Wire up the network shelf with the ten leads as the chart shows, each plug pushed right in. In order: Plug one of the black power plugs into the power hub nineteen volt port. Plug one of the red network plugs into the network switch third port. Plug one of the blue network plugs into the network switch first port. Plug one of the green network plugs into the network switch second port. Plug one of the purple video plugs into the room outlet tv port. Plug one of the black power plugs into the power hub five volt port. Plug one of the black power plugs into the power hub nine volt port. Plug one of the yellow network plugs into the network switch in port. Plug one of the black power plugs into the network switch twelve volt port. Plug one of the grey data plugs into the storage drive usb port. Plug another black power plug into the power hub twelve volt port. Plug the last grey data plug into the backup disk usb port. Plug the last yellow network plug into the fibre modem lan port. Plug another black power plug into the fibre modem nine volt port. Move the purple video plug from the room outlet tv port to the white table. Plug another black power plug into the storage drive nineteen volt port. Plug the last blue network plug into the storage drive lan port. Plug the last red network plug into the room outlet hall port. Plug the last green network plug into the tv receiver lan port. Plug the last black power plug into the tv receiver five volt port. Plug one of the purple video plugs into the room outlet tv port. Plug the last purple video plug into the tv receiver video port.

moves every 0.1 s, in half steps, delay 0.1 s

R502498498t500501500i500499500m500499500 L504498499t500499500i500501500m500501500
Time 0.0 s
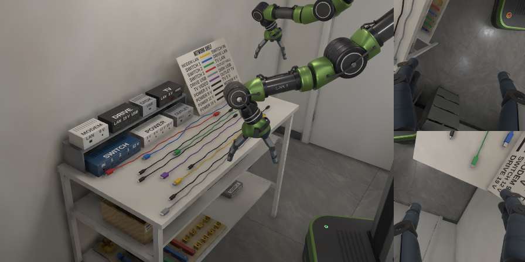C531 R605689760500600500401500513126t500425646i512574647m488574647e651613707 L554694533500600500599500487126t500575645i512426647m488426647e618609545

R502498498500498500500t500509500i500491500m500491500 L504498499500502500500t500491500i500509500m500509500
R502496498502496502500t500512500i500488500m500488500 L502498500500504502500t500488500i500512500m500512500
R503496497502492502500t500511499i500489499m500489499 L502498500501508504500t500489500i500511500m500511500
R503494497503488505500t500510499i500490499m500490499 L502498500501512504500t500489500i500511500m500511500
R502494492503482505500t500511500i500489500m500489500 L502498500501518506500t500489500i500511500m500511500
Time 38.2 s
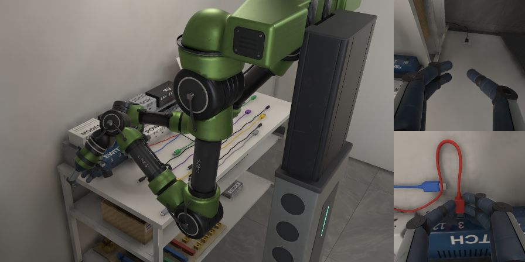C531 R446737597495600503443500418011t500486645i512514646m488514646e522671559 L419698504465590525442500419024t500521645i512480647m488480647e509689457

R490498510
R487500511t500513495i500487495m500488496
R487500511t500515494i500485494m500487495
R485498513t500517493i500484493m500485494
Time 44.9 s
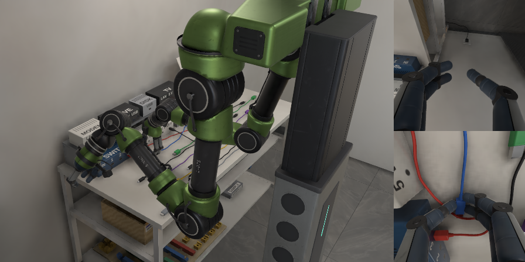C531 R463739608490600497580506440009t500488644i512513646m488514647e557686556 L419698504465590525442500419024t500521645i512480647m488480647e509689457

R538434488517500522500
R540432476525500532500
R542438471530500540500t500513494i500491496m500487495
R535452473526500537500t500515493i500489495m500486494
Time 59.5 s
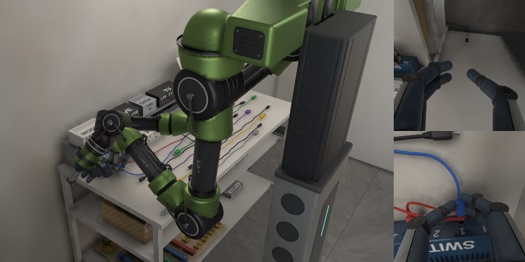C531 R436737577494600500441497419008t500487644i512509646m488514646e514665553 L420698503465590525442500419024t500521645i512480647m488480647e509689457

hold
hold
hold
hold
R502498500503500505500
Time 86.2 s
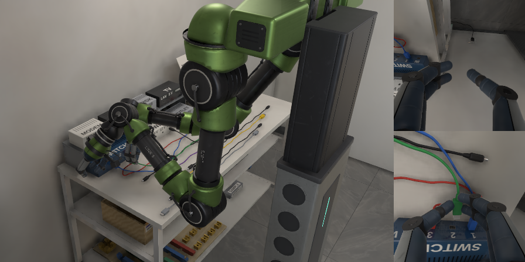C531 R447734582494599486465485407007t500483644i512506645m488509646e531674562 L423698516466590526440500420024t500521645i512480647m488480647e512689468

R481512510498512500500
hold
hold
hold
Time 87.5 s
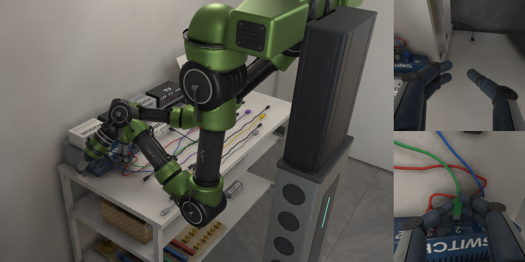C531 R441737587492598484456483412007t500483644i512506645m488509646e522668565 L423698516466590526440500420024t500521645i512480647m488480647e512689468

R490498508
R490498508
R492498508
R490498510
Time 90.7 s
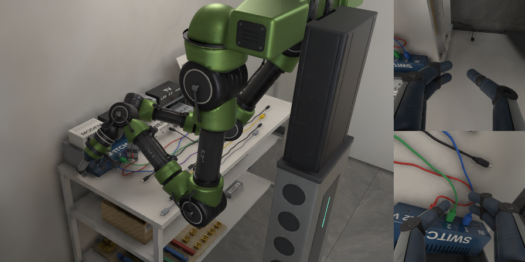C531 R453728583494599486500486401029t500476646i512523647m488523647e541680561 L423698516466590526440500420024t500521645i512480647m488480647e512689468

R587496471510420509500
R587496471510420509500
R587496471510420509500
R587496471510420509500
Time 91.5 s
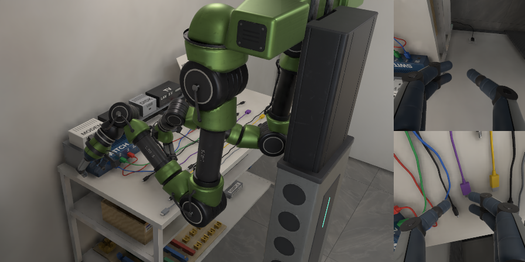C531 R478729575495600492574499433029t500477646i512523647m488523647e578689555 L424698516466590526440500420024t500521645i512480647m488480647e512689468

R520526492502476502500
R509518496
R504510499
hold
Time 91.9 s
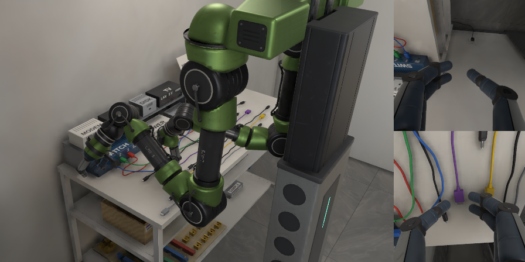C531 R480732574495600492581500441029t500477646i512523647m488523647e582689555 L423698517466590526440500420024t500521645i512480647m488480647e512689468

hold
hold
R498514498502498500500
R495528497
R495540497502498498500
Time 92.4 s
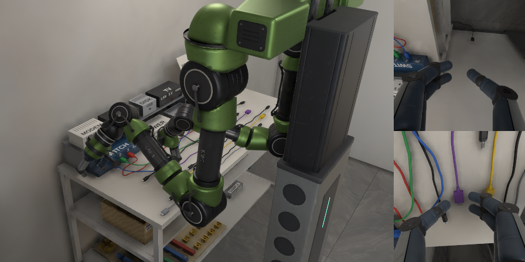C531 R480733574494600492581500441029t500477646i512523647m488523647e582689555 L424698516466590526440500420024t500521645i512480647m488480647e512689468

R496544499
R500540500
R502534500t500505500i500495500m500496500
Rt500506500m500495500
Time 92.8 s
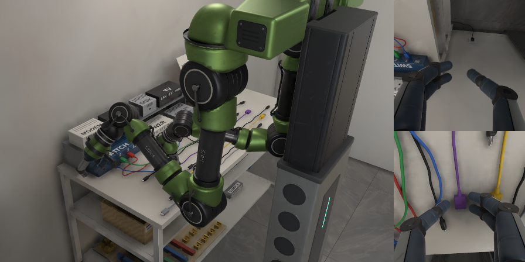C531 R479740574495600493581500442029t500477646i512523647m488523647e582689555 L423698516466590526440500420024t500521645i512480647m488480647e512689468

Rt500506500i500494500m500495500
Rt500506500i500495500m500495500
Rt500506500i500495500m500495500
Rt500500499i500495500m500500499
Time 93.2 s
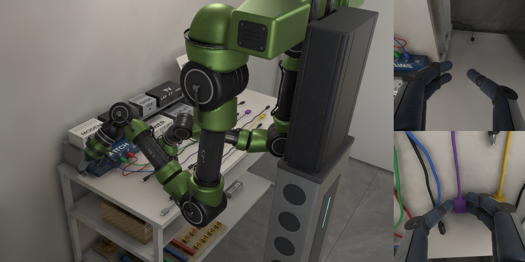C531 R479741574495600493581500442018t500483646i512518647m488518647e582689555 L424698516466590526440500420024t500521645i512480647m488480647e512689468

Rt500504498i500498499m500496498
Rt500510496i500493498m500491497
Rt500517493i500489496m500487496
Rt500518492i500487496m500485495
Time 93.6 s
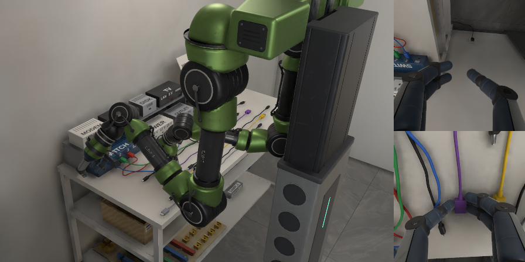C531 R479741574495600493581500442015t500485645i512516646m488518646e582689555 L424698516466590526440500420024t500521645i512480647m488480647e512689468

R502502498t500516493i500490497m500484494
R502488498i500490497m500485495
R503472503500506500500
R509448523500516500500t500513495i500492498m500487496
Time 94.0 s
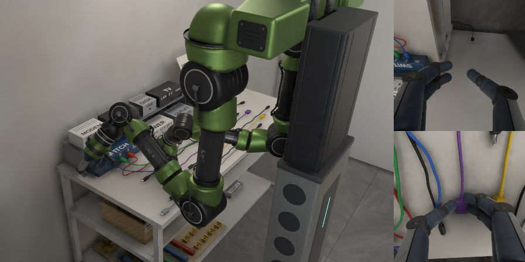C531 R479741574495600493581500442012t500487644i512514646m488518647e582689555 L423698517466590526440500420024t500521645i512480647m488480647e512689468

R519434550500528502500t500510496i500494498m500489497
R535444590500542502500
R549468626498554500500m500488496
R560488651498564500500
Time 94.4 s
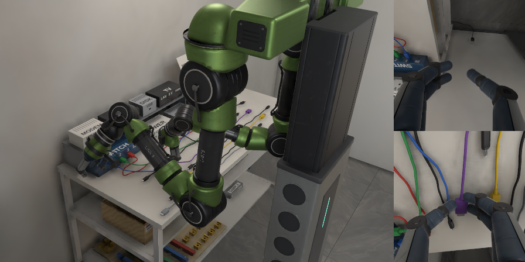C531 R481733580494600493574500432013t500487644i512514646m488519647e582689555 L423698516466590526440500420024t500521645i512480647m488480647e512689468

R564496662498568500500t500512495i500492497m500487495
R567500665498568500500t500514494i500491496m500486495
R567500667498568498500t500515493i500490496m500484494
R568502667498568498500
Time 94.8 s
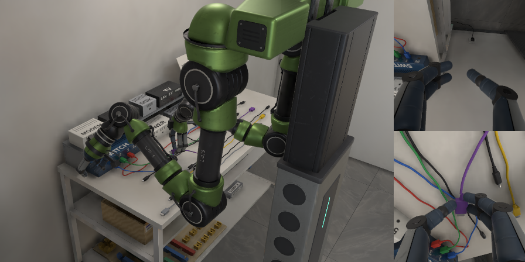C531 R490732605492599494546498411012t500487644i512514646m488519647e580689555 L424698517466590526440500420024t500521645i512480647m488480647e512689468

R566500669498568498500
R566500669498568498500
R566500669498568498500
R567500667498570498500
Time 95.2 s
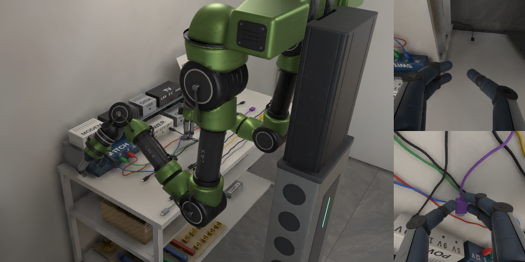C531 R501732634490599495507496400012t500487644i512514646m488519647e570688564 L424698517466590526440500420024t500521645i512480647m488480647e512689468

R567500667500570498500
R567500667500570498500
R561502664500566498500
R536512639500554498500
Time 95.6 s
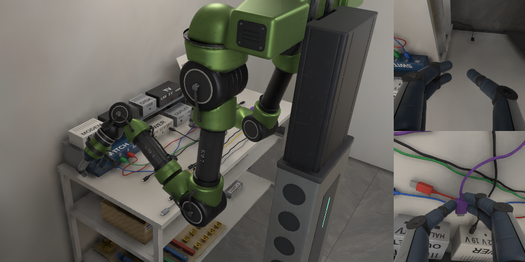C531 R511733661490599498470494405012t500487644i512514646m488519647e562684579 L424698517466590526440500420024t500521645i512480647m488480647e512689468

R508520610500540498500
R487524573500524500500
R480520543500514500500
R485512519
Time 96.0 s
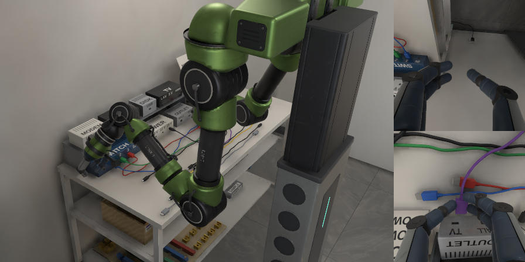C531 R512736678490599499450494414012t500487644i512514646m488519647e556678592 L424698517466590526440500420024t500521645i512480647m488480647e512689468

Rt500512495i500492497m500486495
Rt500510496i500494498m500488496
hold
hold
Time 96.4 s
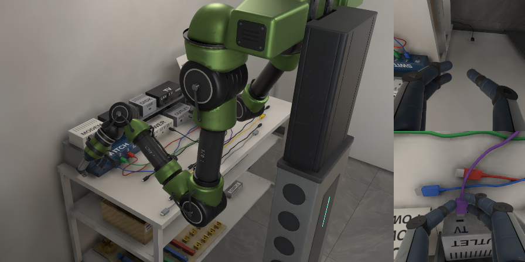C531 R511737680490599499448494415012t500487644i512514646m488519647e555677593 L424698517466590526440500420024t500521645i512480647m488480647e512689468

R500498500
R497498503500496500500
R496498507498492502500
R495498511498490502500
R493498511
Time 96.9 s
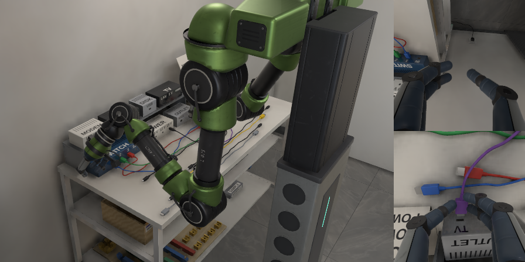C531 R510737680490599498450493413012t500487644i512514646m488519647e555676594 L424698517466590526440500420024t500521645i512480647m488480647e512689468

R490498510
R490498508
R488498506
R488498506
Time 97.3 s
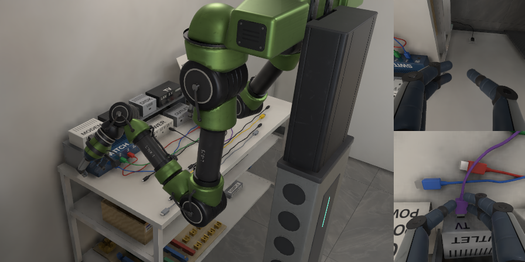C531 R509737682489599498452493412012t500487644i512514646m488519647e554675596 L424698517466590526440500420024t500521645i512480647m488480647e512689468

R488498506
R486498509t500512495i500492497m500487496
R485498511t500513494i500491496m500486495
R483498512t500515494i500489496m500484495
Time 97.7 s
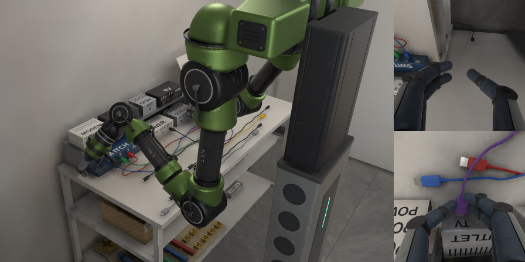C531 R508737683490599497452492412012t500488644i512515646m488519647e552674597 L424698516466590526440500420024t500521645i512480647m488480647e512689468

R482498514
R480496514
R478496517
R478498514
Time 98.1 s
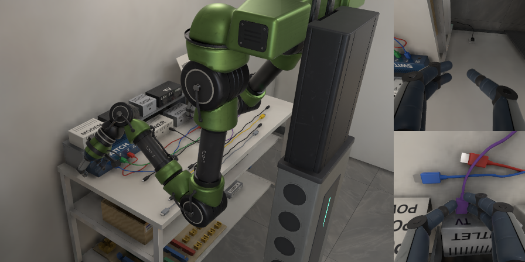C531 R506737684490599497453492412012t500488644i512515646m488519647e551672599 L424698516466590526440500420024t500521645i512480647m488480647e512689468

R476498517
R473498519
R498500500502500502500
hold
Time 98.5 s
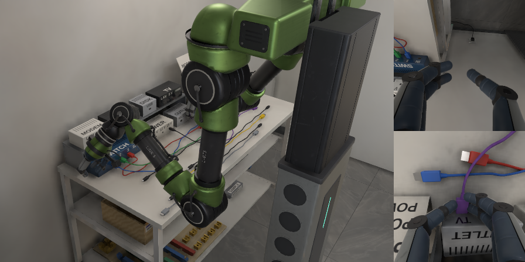C531 R506737684491600496453492412012t500489644i512515646m488520647e550672600 L424697516466590526440500420024t500521645i512480647m488480647e512689468

hold
R496500499502502500500
hold
hold
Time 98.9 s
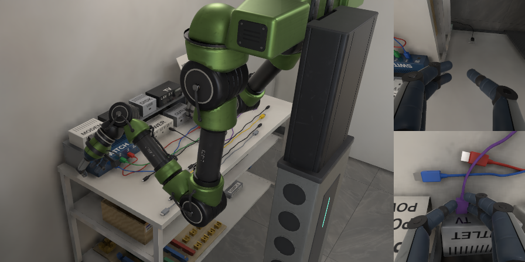C531 R507737684491599496453492412012t500488644i512515646m488519647e551673599 L423698517466590526440500420024t500521645i512480647m488480647e512689468

R494500499502502502500t500512494i500491496m500485494
R496500499t500503498i500497499m500492497
Rt500492501i500505501m500500499
R498496498502500502500t500489502i500508501m500504500
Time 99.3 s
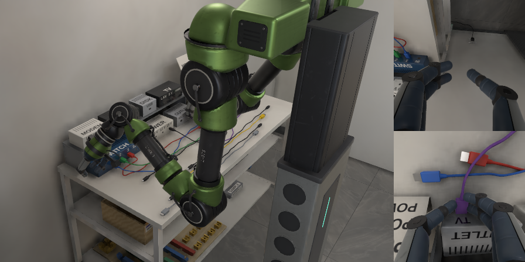C531 R506737684490599497452492412013t500487644i512515646m488519647e551673598 L424698517466590526440500420024t500521645i512480647m488480647e512689468

R503486495502498502500t500489502i500509501
R505470487502494500500t500494500i500510501
R501456461502484500500t500498500
R492450428502472500500t500505499i500496500m500496499
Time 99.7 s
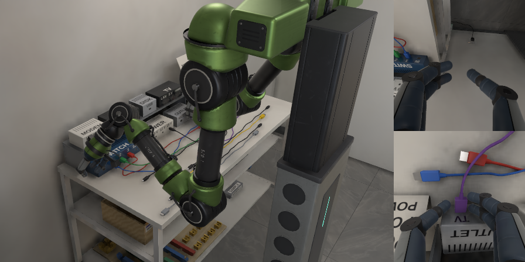C531 R507735683489599497454493411030t500476646i512524647m488523647e553675596 L423698517466590526440500420024t500521645i512480647m488480647e512689468

R473460393502460500500t500505499i500496499
R455474365502452500500t500503500i500497500m500496500
R442488349502446500500t500502500i500498500m500498500
R437494344502444502500t500508497i500493498m500494498
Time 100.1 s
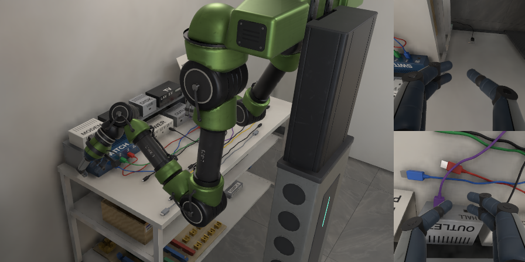C531 R502729667490599497474494404023t500480645i512521646m488519647e557682582 L424698517466590526440500420024t500521645i512480647m488480647e512689468

R436496342502444502500t500501500i500499500m500498500
R436496342502444502500t500506499i500495499m500494499
R436498340502444502500t500496502i500501501m500502501
R436498342502444502500
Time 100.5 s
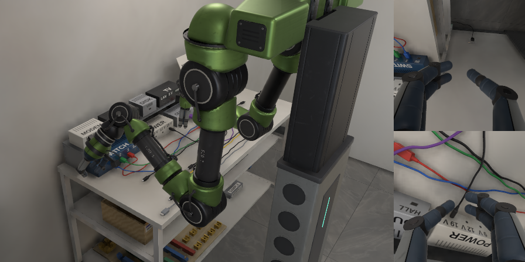C531 R492729642491599495504495400013t500485644i512517646m488514646e563686569 L424698517466590526440500420024t500521645i512480647m488480647e512689468

R434498341502442502500t500496501
R434498341502442502500
R436498342502442502500
R436498342502444502500
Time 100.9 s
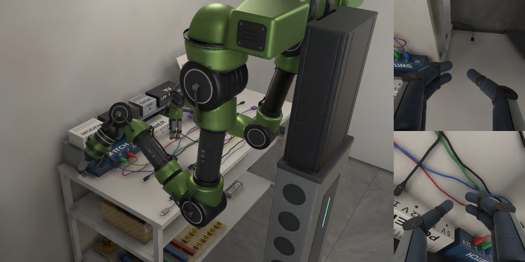C531 R483728620492599494530497405019t500481645i512518646m488517646e567687563 L424698517466590526440500420024t500521645i512480647m488480647e512689468

R436496342502444502500
R434496341502444502500
R434496339502444502500
R435500344502444502500
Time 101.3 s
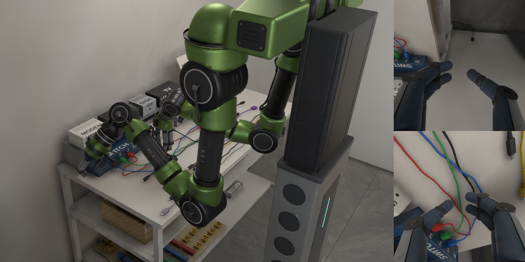C531 R472728592493600494561499421020t500481645i512518646m488517646e568688558 L424698516466590526440500420024t500521645i512480647m488480647e512689468

R445508362502450502500
R455518389500458502500
R471526428500472502500
R484528462
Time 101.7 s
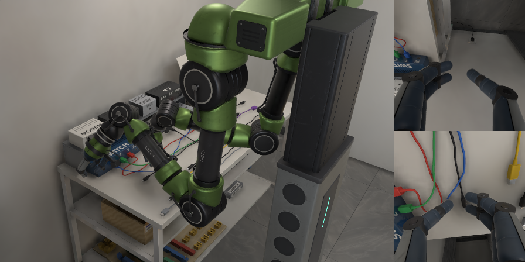C531 R464729573494600493578500437020t500481645i512518646m488517646e566688556 L423698516466590526440500420024t500521645i512480647m488480647e512689468

R495520485
hold
hold
hold
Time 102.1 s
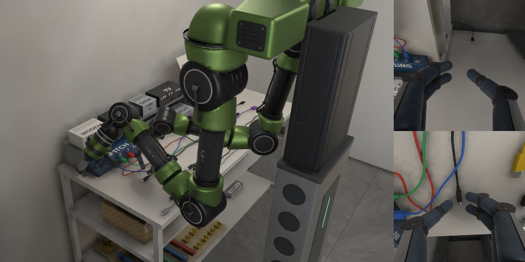C531 R462733568494600493582501443020t500481645i512518646m488517646e566688556 L423698516466590526440500420024t500521645i512480647m488480647e512689468

R502500500
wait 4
R502498500
hold
hold
R500512500500498498500
R496526499
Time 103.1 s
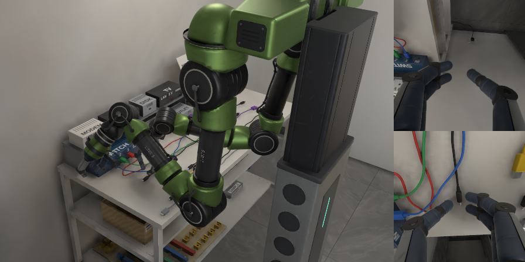C531 R462733569494600492582500443020t500481645i512518646m488517646e566688556 L423698516466590526440500420024t500521645i512480647m488480647e512689468

R496538499503498497500
R496542499502498498500
R500538500
R502532500t500504500i500496500m500496500
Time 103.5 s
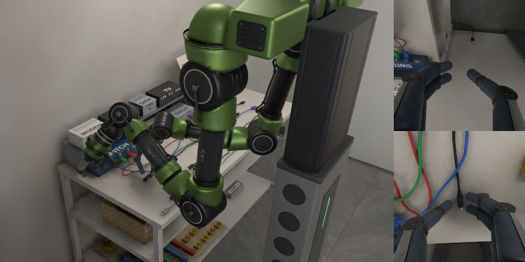C531 R462739569496600493583500444020t500481645i512518646m488517646e565687556 L423698516466590526440500420024t500521645i512480647m488480647e512689468

R502520500t500505500m500495500
Rt500505500i500495500m500495500
Rt500505500i500496500m500495500
Rt500505500m500495500
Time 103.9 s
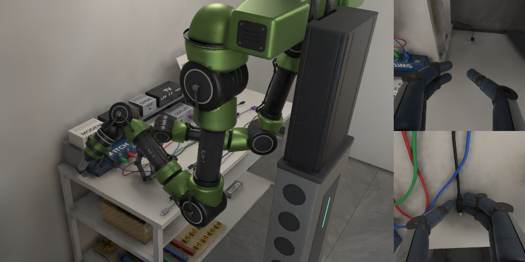C531 R462741569496600494583500444010t500486646i512514646m488513647e565687556 L424698516466590526440500420024t500521645i512480647m488480647e512689468

Rt500499500i500496501m500500499
Rt500499500i500499501
Rt500507497i500496498m500493497
R502506498t500516493i500492496m500488496
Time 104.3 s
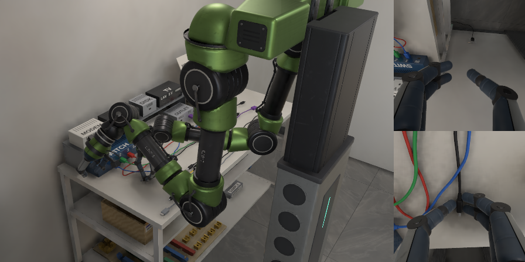C531 R462741569496600494583500444009t500486646i512512646m488513646e565687556 L424698516466590526440500420024t500521645i512480647m488480647e512689468

Rt500520490i500487494m500484494
R502502498t500518491
R502488498500502500500
R503470503498506500500
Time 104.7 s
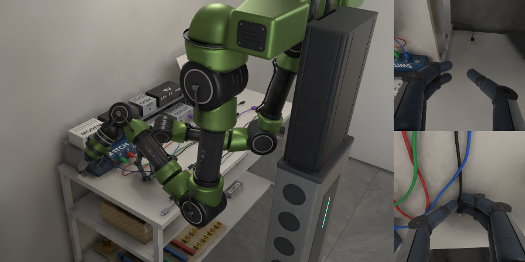C531 R462741569496600494583500444005t500490644i512512645m488512646e565687556 L423698516466590526440500420024t500521645i512480647m488480647e512689468

R507448516498522502500
R510434535496538501500
R519446562496558499500
R522466583494574499500
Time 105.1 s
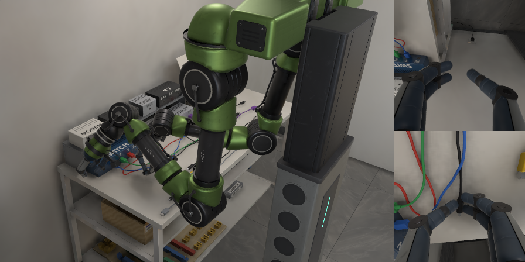C531 R463733573494600492572499431005t500490644i512512645m488512646e564687556 L423698516466590526440500420024t500521645i512480647m488480647e512689468

R527486598494584499500
R527496605494588499500
R527500607494588499500
R529502605494588499500
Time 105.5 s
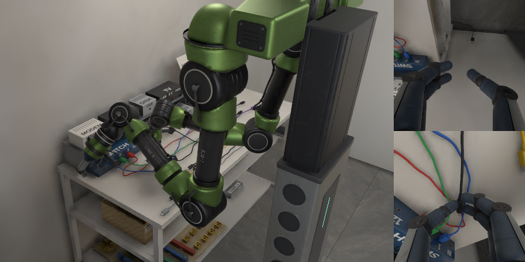C531 R466732589492599492534495406005t500490644i512512645m488512646e561687559 L423698516466590526440500420024t500521645i512480647m488480647e512689468

R529500605494588499500
R529500605497588497500
R527500607495588497500
R524504604495586497500
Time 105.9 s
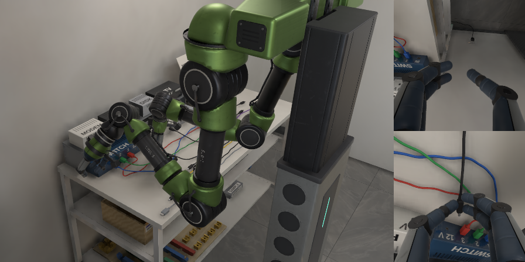C531 R470732605489599493487491401005t500490644i512512645m488512646e555685563 L424698516466590526440500420024t500521645i512480647m488480647e512689468

R507512594496574499500
R490522580498560500500
R478524559498540500500
R479522538
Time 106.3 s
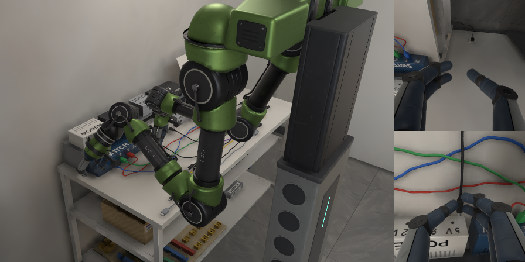C531 R469735619487599495453489412005t500490644i512512645m488512646e547681570 L423698517466590526440500420024t500521645i512480647m488480647e512689468

R485514519500510500500
hold
hold
hold
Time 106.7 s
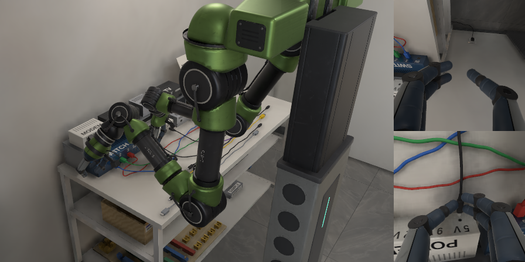C531 R467737621487599495449489415005t500490644i512512645m488512646e544680572 L423698516466590526440500420024t500521645i512480647m488480647e512689468

hold
R500498500
R497498503495494505500
R494500507490490508500
R494500509490490508500
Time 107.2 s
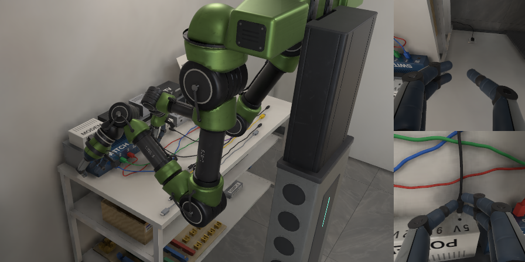C531 R467737622485599493451487414005t500490644i512512645m488512647e544680572 L423698516466590526440500420024t500521645i512480647m488480647e512689468

R492500508492494506500
R492498508
R490498508
R490498508
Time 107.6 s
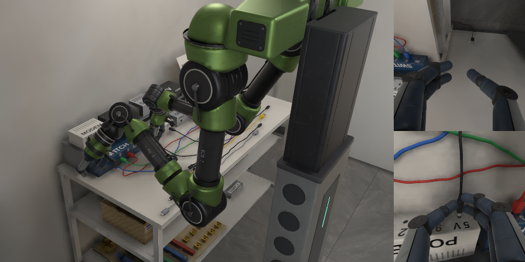C531 R465737623483598489454482413005t500490644i512512645m488512647e543679574 L424698517466590526440500420024t500521645i512480647m488480647e512689468

R490498508
R488498509
R487498511
R485498513
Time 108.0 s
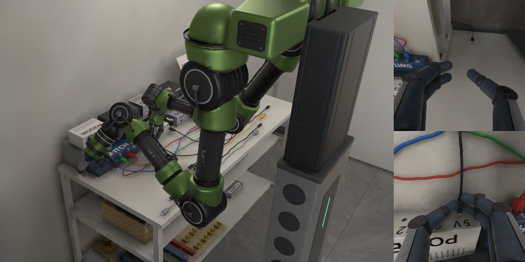C531 R464737624483598489454482413005t500490644i512512645m488512647e542678575 L424698516466590526440500420024t500521645i512480647m488480647e512689468

R485498513
R482498514
R480496516
R482498514
